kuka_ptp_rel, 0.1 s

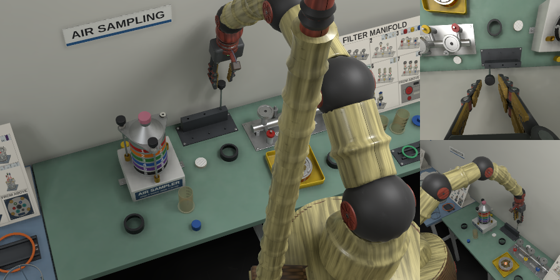R joints -19 55 20 61 1 33 -1, 769 256 205, 16 6 -99, -34 94 1, 42. Torso joints 464. Base. Camera -508 321 1500, 62 -1 -78, -2 -100 1

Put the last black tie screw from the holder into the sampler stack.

PTP_REL {A1 0.02, A2 0.47, A3 0.06, A4 -0.31, A5 0.03, A6 -0.23, A7 -0.04}
